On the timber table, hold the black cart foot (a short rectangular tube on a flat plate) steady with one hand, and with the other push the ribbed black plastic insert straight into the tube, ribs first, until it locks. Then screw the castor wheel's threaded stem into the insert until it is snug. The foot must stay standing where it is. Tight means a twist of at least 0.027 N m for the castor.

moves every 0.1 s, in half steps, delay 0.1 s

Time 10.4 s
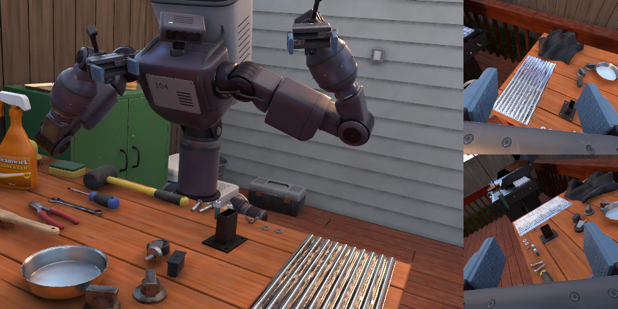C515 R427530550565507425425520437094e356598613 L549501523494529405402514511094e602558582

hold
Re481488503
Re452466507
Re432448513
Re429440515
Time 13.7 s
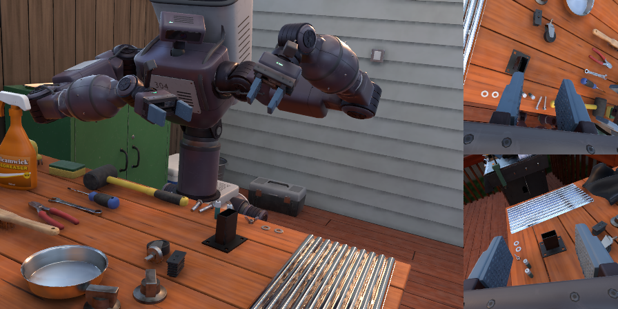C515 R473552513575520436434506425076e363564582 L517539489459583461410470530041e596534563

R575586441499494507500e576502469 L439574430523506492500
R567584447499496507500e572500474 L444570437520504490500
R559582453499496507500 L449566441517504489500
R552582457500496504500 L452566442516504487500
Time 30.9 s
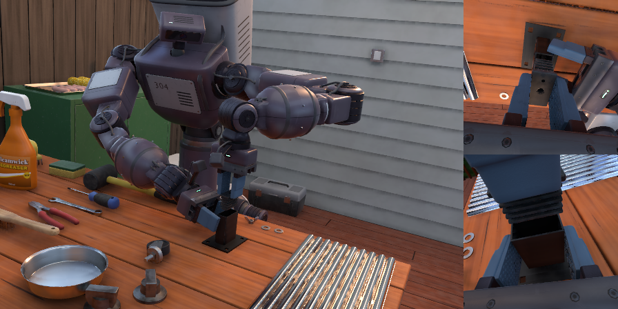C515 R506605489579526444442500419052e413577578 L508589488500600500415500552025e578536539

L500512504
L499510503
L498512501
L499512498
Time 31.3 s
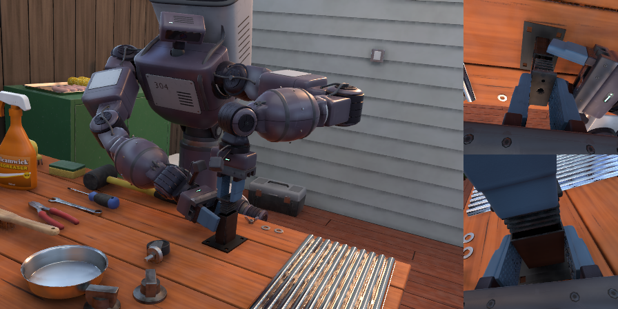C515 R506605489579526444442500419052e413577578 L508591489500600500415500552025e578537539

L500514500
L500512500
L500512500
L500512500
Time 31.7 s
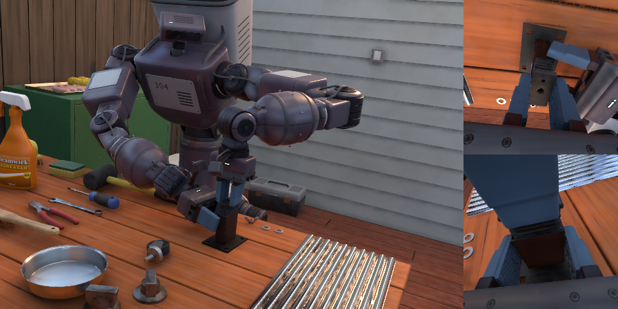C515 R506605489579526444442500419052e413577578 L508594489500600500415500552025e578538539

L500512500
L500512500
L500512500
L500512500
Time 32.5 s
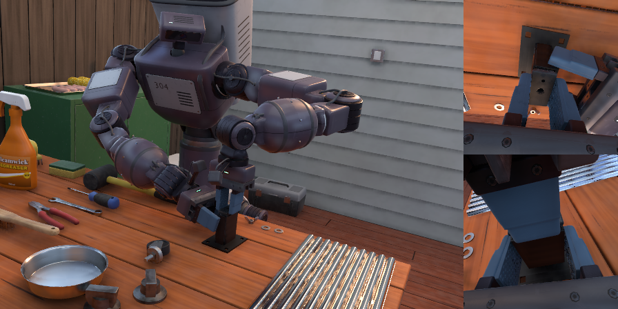C515 R506605489579526444442500419052e413577578 L508599489500600500415500552025e578541539

L500512500
L500510500
L500512500
L500516500
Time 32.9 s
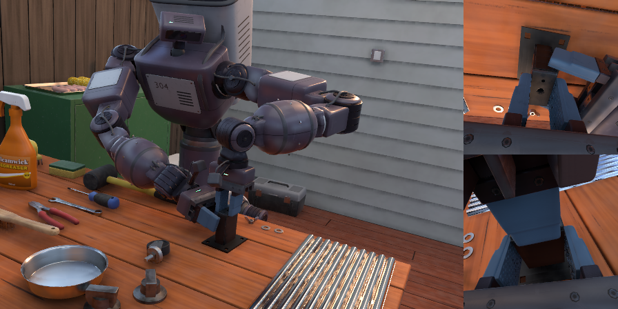C515 R506605489578526444442500419052e414577578 L508599489500600500415500552025e578542539

L500518500
L500520500
L500522500
L501526497
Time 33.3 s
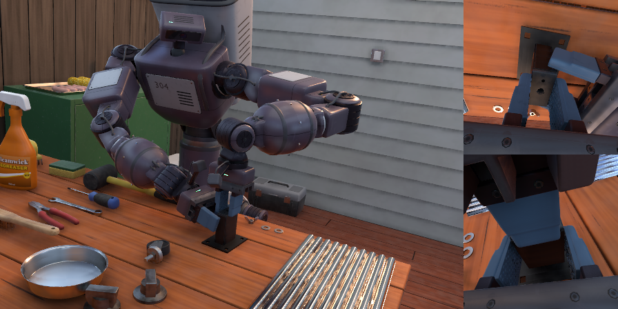C515 R506605489578526444442500419052e414578578 L508600489500600500415500552025e577542539

L501528497
R499502498500500500500 L501502497
hold
hold
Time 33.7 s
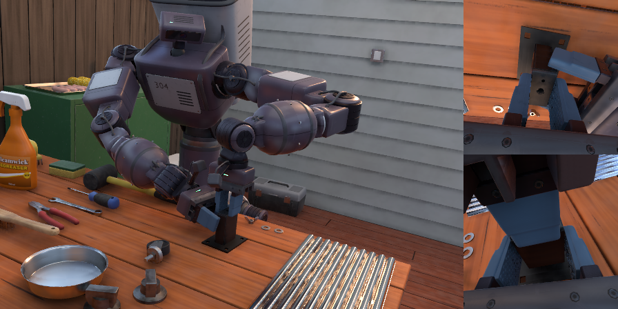C515 R506605489579526444442500419052e414578578 L508600489500600500415500552025e577542539

hold
hold
hold
L500502500
L500500500
L500498500
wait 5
L500500500
hold
hold
hold
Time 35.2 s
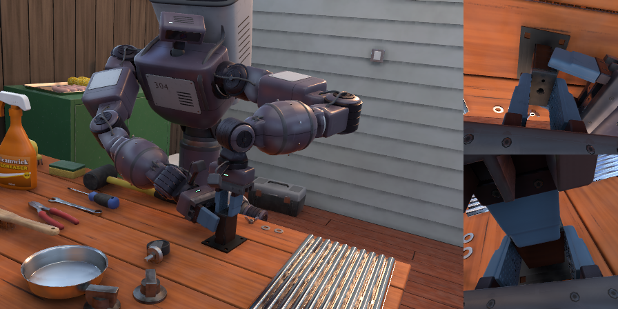C515 R506605489579526444442500419052e414578578 L508600488500600500415500552025e577542539

hold
hold
hold
hold
R500502500500500500524 L500500500500500500519
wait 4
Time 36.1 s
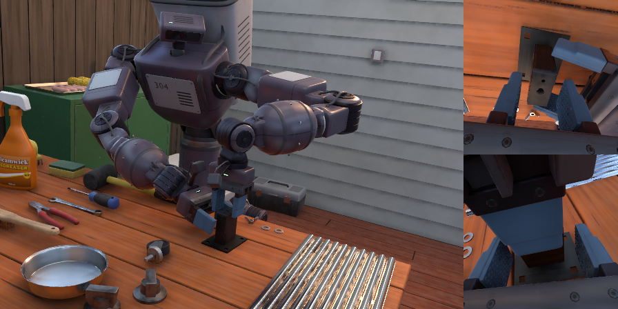C515 R506605488579526444442500419076e414578578 L508600488500600500415500552044e577542539

hold
L500500500500500500524
R493498504501498502500 L500492500500498500500
R485496510501496502500 L496482497497494499500
R467492524502492504500 L484468490493486499500
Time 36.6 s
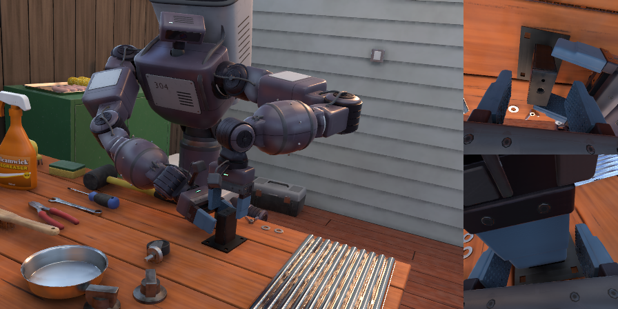C515 R506605489579526444442500418076e413578578 L508599488500600500414500552068e577542539

R452492538505486504500 L467462481489476501500
R435486548504482507500 L444460466482466500500
R429484555505480509500 L425468456478456500500
R431482554505480509500 L409486446475450500500
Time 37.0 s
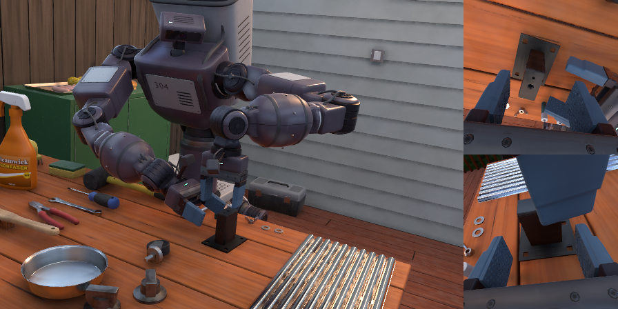C515 R497603495582530451449500414076e398575577 L502592485501600492408504538068e574543536

R442484548505480506500 L401506441474450502500
R459488535505486504500 L405528439474452502500
R474494520502490504500 L416540442476454501500
R489496510 L435550453479460499500
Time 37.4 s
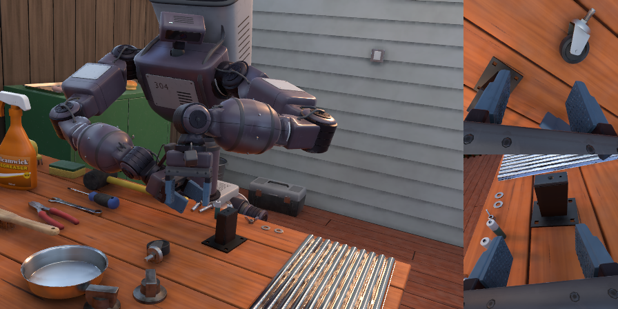C515 R485600505586535462459500409076e381573579 L483592473505597475400506504068e557555526

L455552465484470499500
R500498500 L475544477488482499500
L491530487494490501500
hold
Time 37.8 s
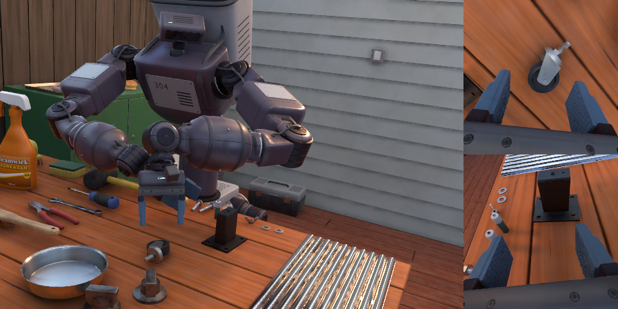C515 R484600506586536464462499408076e380573579 L473602465512593466402506481068e543564522

L500506500500500500500
L500502500
hold
hold
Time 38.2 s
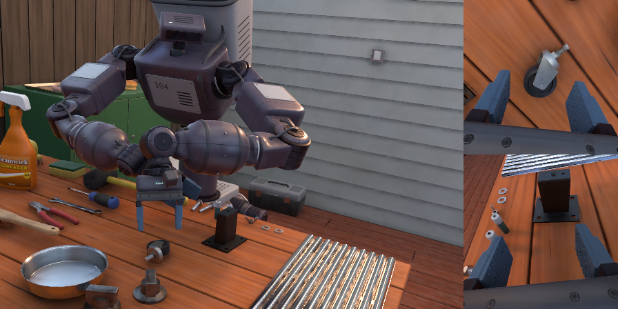C515 R484600506586536464462499408076e380573579 L472603465512593466402505480068e542564522

L500506500
L499516498499502498500
L500530496
L501544493499504498500
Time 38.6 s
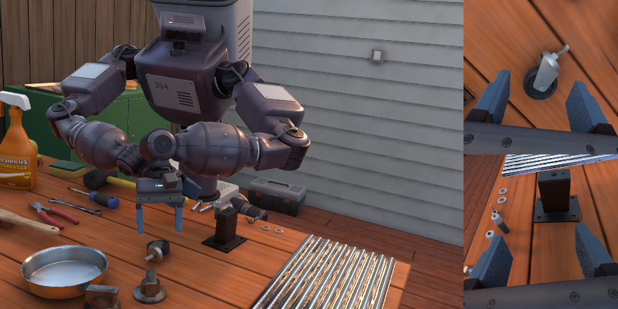C515 R484600506586536464462499408076e380573579 L472605464513593465402506480068e542565522

L503548492
L503544492
L503530492
L502518495
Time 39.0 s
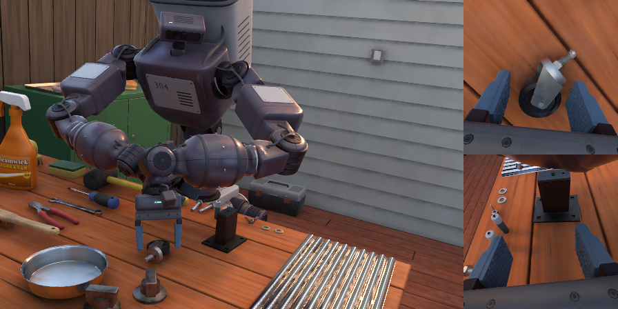C515 R484600506586536464462499408076e380573579 L473614463513593465402506482068e541568523

L501508497
hold
hold
L500500500500500500468
hold
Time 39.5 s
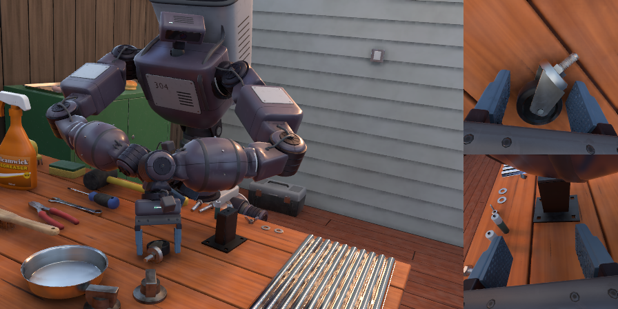C515 R484600506586536464462499408076e380573579 L473616462513593465402506482068e541569523

hold
hold
hold
hold
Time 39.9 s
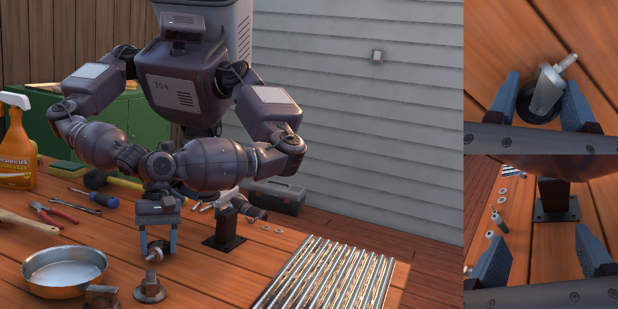C515 R484600506586536464462499408076e380573579 L473616462513593465402506482049e541569523

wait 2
L502488499501498502500
L505474502502496504500
L510452506508490507500
L515436515517482511500
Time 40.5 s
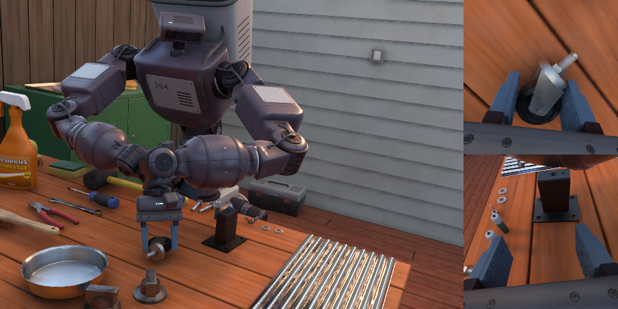C515 R484600506586536464462499408076e380573579 L473613463512593466402505480049e542568523

L524424519529470521500
L530424527540458529500
R502502499 L537432532548448536500
R506502495500502500500 L541440535553442538500
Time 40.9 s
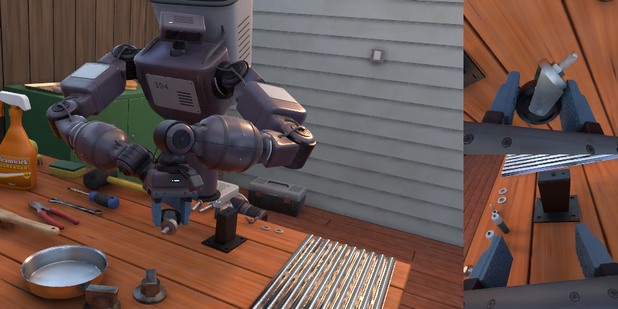C515 R484600506586536464462499408076e380573579 L478598467502599489409497458049e546564523

R519506485499506498500 L546452537557438540500e551488521
R534508473497510495500 L549456538557438540500e561488527
R554512461496516493500 L551460537555438541500
R565514448495520491500 L549466538555440541500
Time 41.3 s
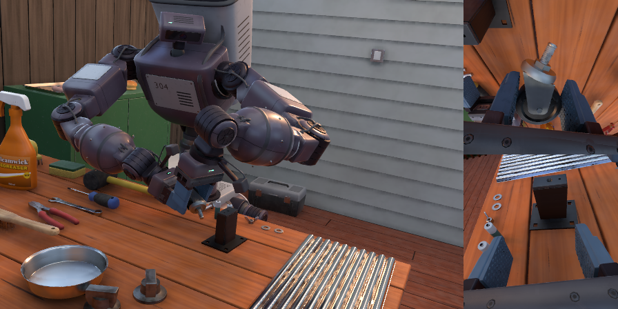C515 R489601502585533460457500410076e384574578 L487588474472594521436498423049e555562527

R571514445495522491500 L550472535557440540500
R564516451495520491500 L549476533558440542500
R549512461495516494500 L547482530558438542500
R537512472496512497462 L545488526557438540500e553550576
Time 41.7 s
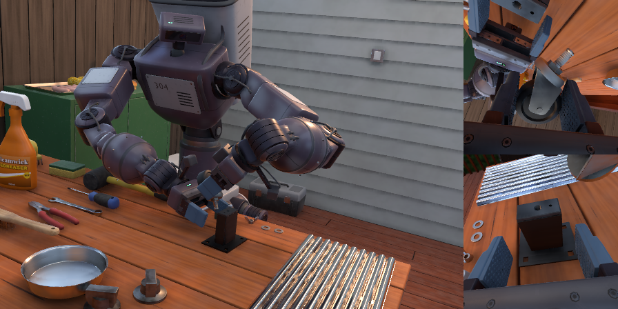C515 R502604492581527447445500416076e402576576 L497582481436569533472519406049e568566537

R521504480 L541494522555440541500
R512504489499502498500 L536498517553444540500
L529506512547450534500
L522508507536460526500
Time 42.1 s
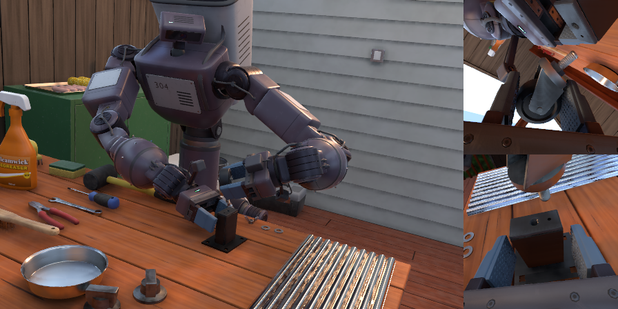C515 R506605488579525444442500418059e413578578 L505581485409537521501551414049e578576553

L514508506523474517500
L509508504514486510500
L503506501507494505500
R500498500 L500502500
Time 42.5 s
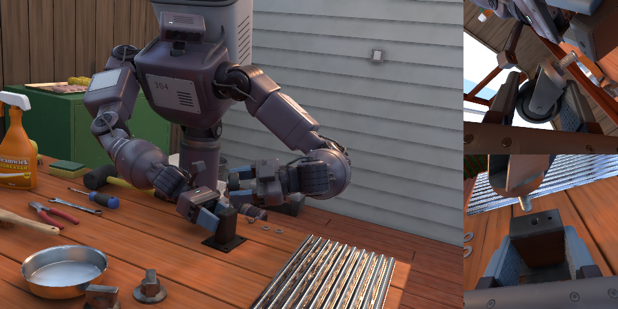C515 R506605488579526444442500418052e414579579 L507583486403524510508564424049e581582563

hold
R501498502
hold
hold
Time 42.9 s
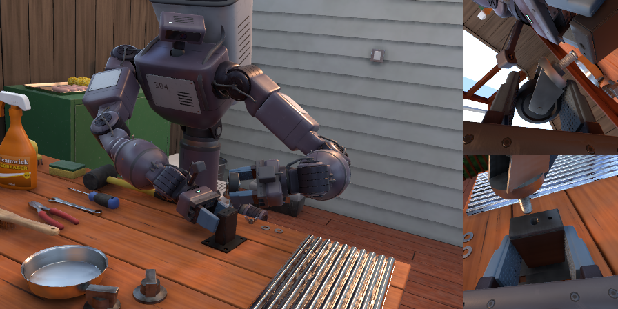C515 R506605488579526444442500418052e414578579 L507583486403523509508564424049e581583563

L498500501
L496504500497500499500e494510501
L493506499
L493506499496500500500
L496506500
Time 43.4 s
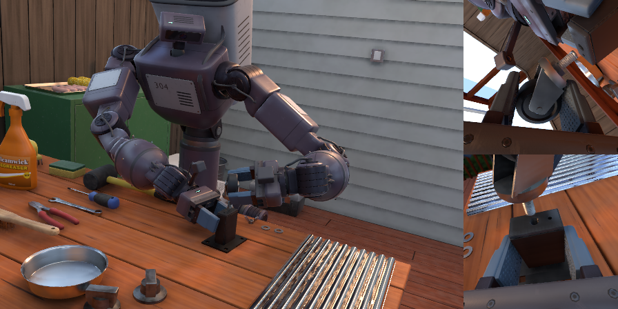C515 R506605489579526444442500418052e414578578 L507584486403524509509563423049e580584563

L499510503
L501512502
L500512500
L500512500
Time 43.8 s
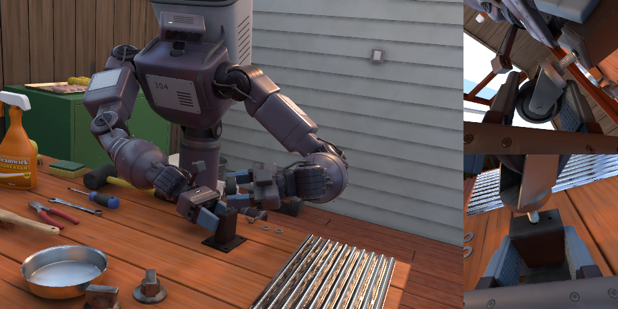C515 R506605488579526444442500418052e414578578 L506586486403524509508562422049e580585563

L500512500
L501512502
L500510500
L500508500
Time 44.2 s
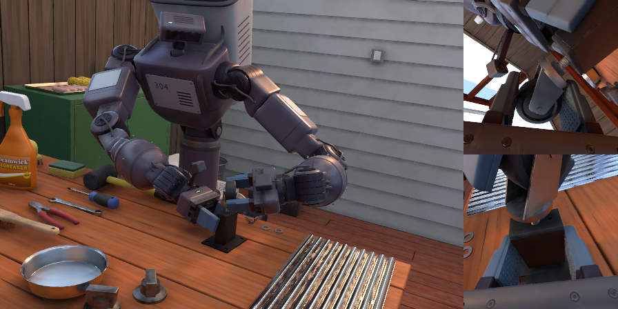C515 R506605488579526444442500418052e414578578 L506588486403524509508562422049e579586564

L500504500
hold
R501498502500500500500
hold
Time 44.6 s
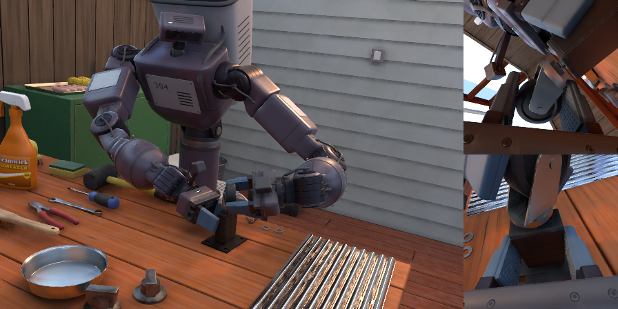C515 R506605488579526444442500418052e414578578 L506589486403524509508562422049e579586564

R500498500
hold
hold
L500500500500500500514
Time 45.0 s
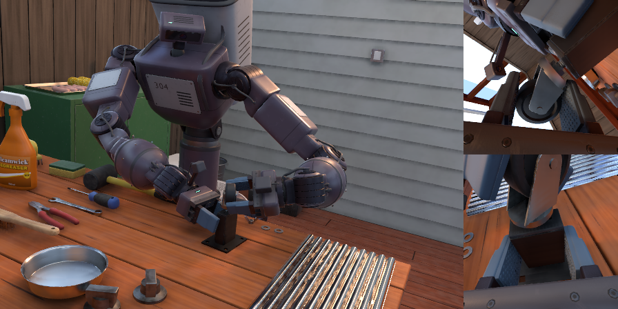C515 R506605488579526444442500418052e414578578 L506589486403524509508562422049e579586564

hold
hold
hold
hold
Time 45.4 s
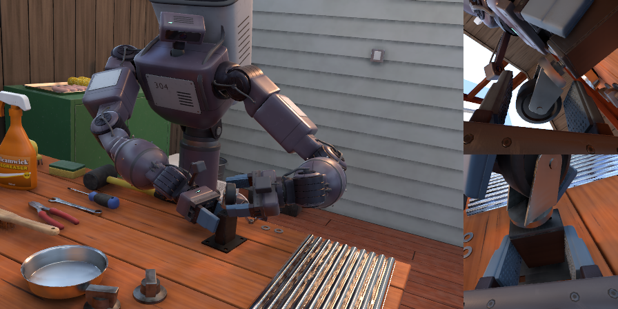C515 R506605488579526444442500418052e414578578 L506589486403524509508562422063e579586564

L509496500
L521494501
L538486498496504497500
L549482499491512496532
L552474500477528490500
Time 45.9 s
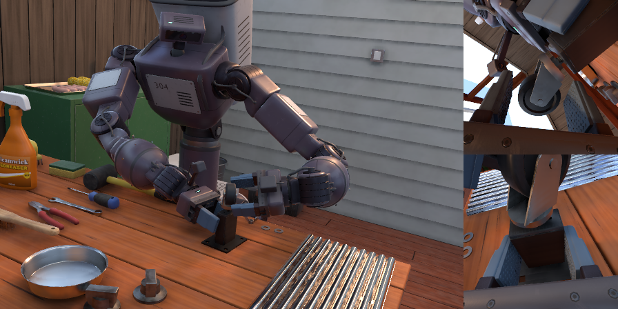C515 R506605488579526444442500418052e414578578 L510588486403524509508562422063e580585564

L547472503463544485500e499458460
L534468505449560479500e491448444
L527474508441570474500e492436441
L522474507438572472500e507402444
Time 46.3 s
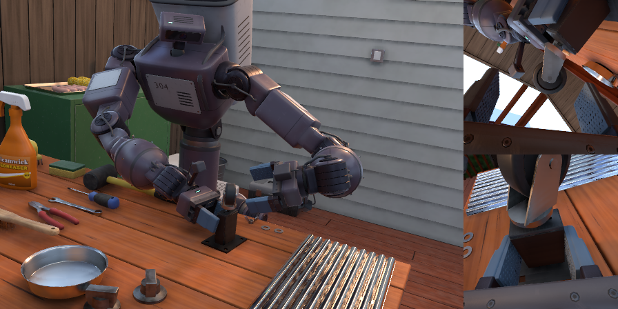C515 R506605488579526444442500418052e414578578 L519583486412537528489542410094e581576557

L521478505440572472500e517374455
L520480503440572472500e517360464
L520482503439574473500e510380477
L516486501436574472500e507396487
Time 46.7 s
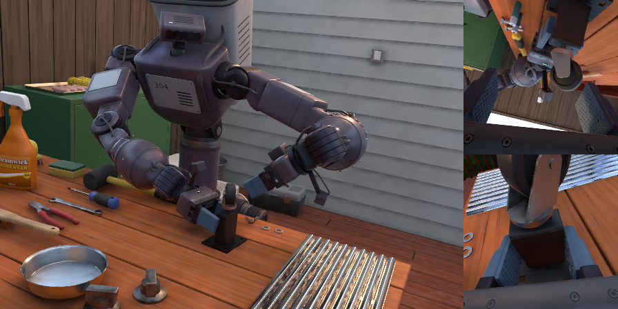C515 R506605488579526444442500418052e414578579 L524579487441567544448510415094e583554547

L514492497436574472500e507410496
L513496495438574472500
L512502494440574472500
L510506493445566477500
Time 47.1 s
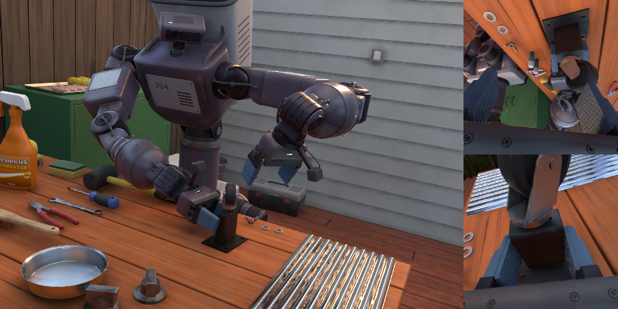C515 R506605489579526444442500418052e414578578 L527577487477593530412494452094e584535546

L508510494454554481500
L504512495468538485500
L501510497480522492500
L499506498492510497500
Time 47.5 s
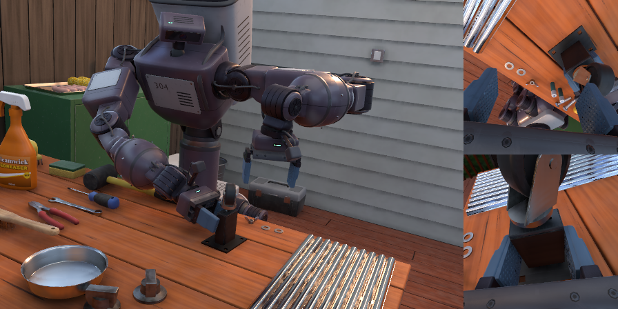C515 R506605488579526444442500418052e414578578 L529579486498600504400499492094e587530549

hold
L500500500
hold
hold
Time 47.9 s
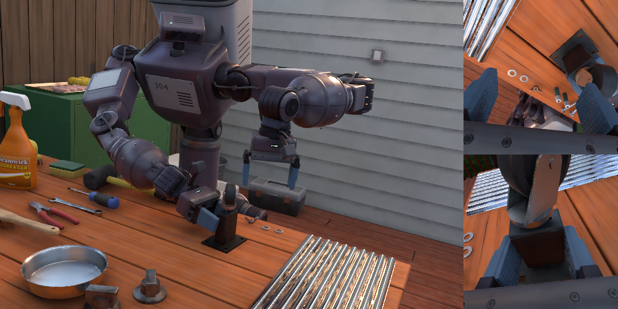C515 R506605488579526444442500418052e414578578 L529580486499600500400499497094e587530550

L502512499
L502526499499498498500
L501534493
L495528487
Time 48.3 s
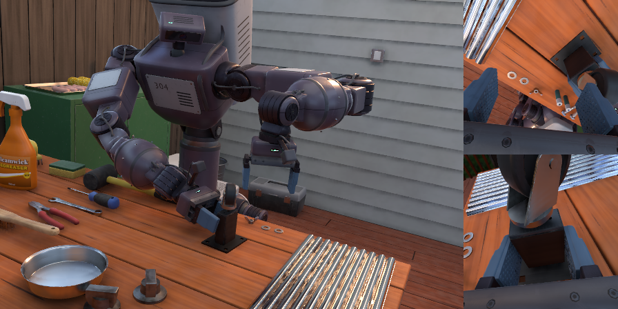C515 R506605488579526444442500418052e414578578 L529583485500600500400500496094e587531550

L486518473e481528476
L473506462e471550466
L460500462
L449500479
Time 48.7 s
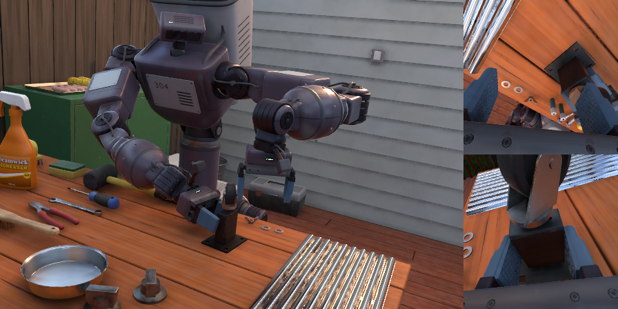C515 R506605488579526444442500418052e414578579 L526586479500600500400500496094e584537545

L444500509
L447500537
L462500561
L481500575e524486524
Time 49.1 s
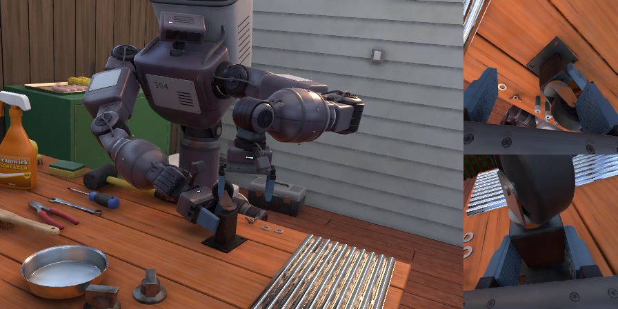C515 R506605488579526444442500418052e414578579 L515586482500600500400500496094e579542540

L503498580e536486538
L523500574e540496547
L541500553e543498552
L555500528
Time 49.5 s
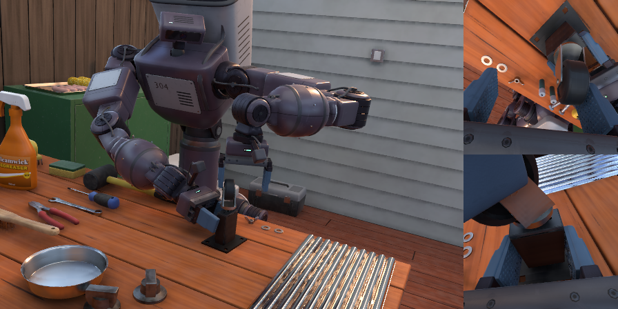C515 R506605488579526444442500418052e414578579 L516586497500600500400500496094e585540547

L559500496
L553500468
L540500443
L522498425e477496469
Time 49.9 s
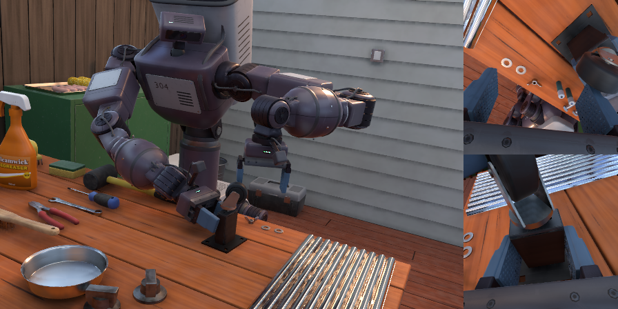C515 R506605488579526444442500419052e414578579 L527586495500600500400500496094e591541555

L500498421e465506455
L477500426e456508446
L461502446e455512449
L446498470
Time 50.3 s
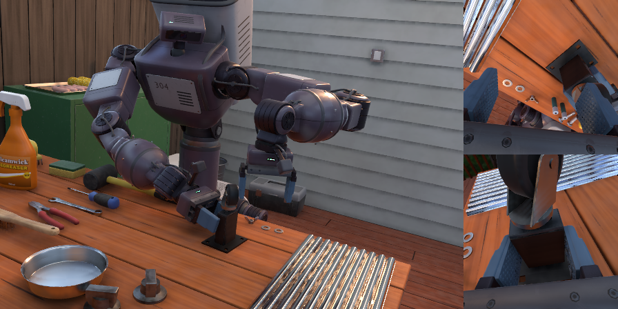C515 R506605488579526444442500418052e414578579 L526586480500600500400500496094e585541547

L442498501
R501498502 L444498531
L458500558
L475500574
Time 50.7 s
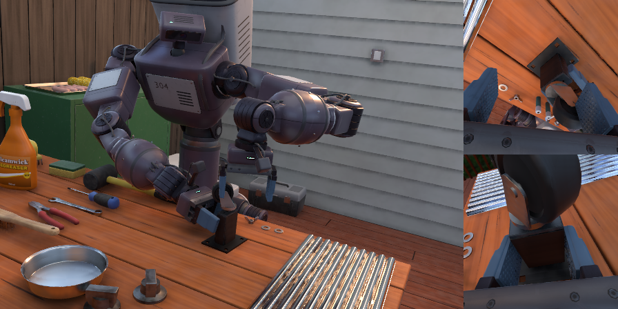C515 R506606488579526444442500418052e414578579 L515586482500600500400500496094e579545541

L498500578
L519500576e541474544
L539498558e542494550
L553500533
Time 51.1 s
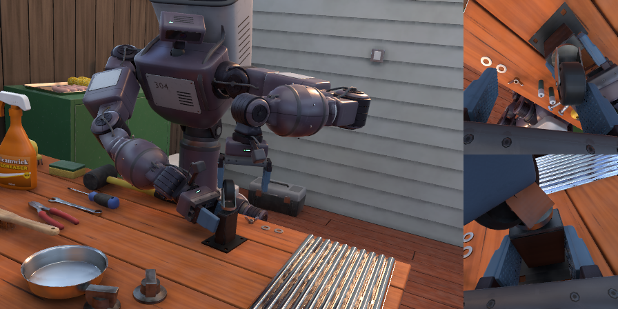C515 R506606489579526444442500418052e414578579 L516586497500600500400500496094e585540547

L557500502
L556500473
L543500448
R498498501 L527500427
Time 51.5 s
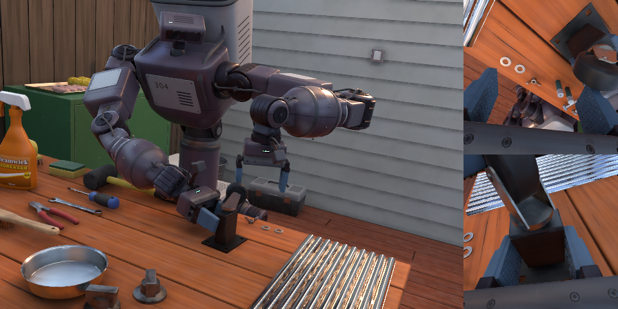C515 R506605488579526444442500419052e414578579 L527586496500600500400500496094e591541555

R498498501 L504500421
L483498425
L465498442
L449498463
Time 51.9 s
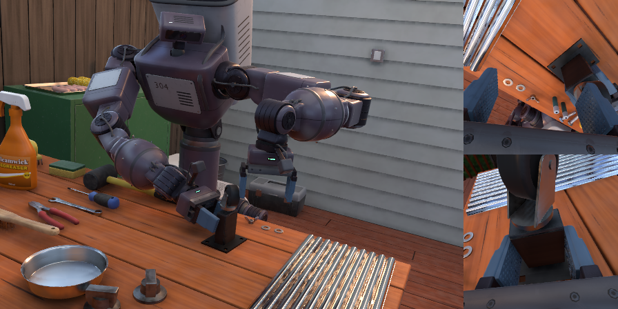C515 R506606488579526444442500418052e414578579 L527586481500600500400500496094e585539547

L442500492
L444500522
L455498548
L469500570
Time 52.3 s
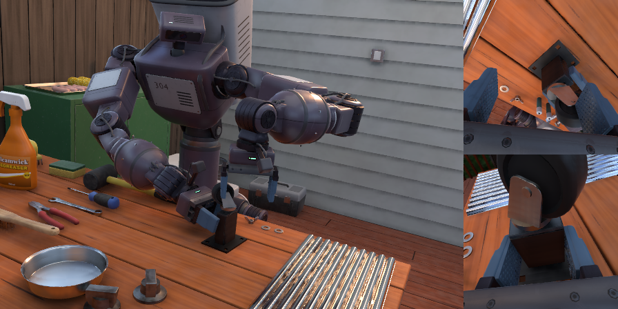C515 R506606488579526444442500418052e414578579 L516586481500600500400500496094e579544540

L492500579
L513500577
L531498563
L546500541
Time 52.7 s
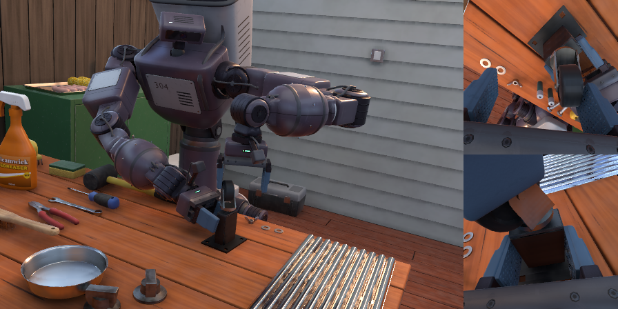C515 R506605488579526444442500418052e414578579 L515586496500600500400500496094e584539546

R500498500 L556500516
L558502486
L550500458
L534500435
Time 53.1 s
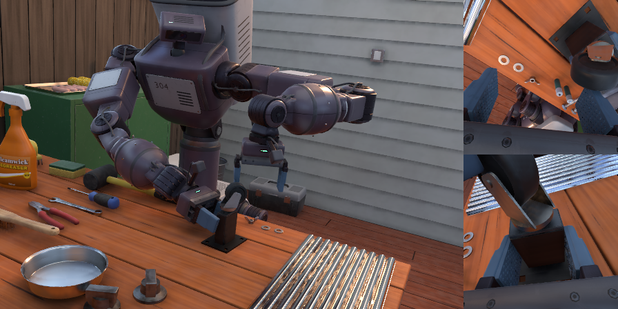C515 R506605488579526444442500418052e414578579 L526586497500600500400500496094e591537554

L516498426
L500498435
L493498456
L493498479
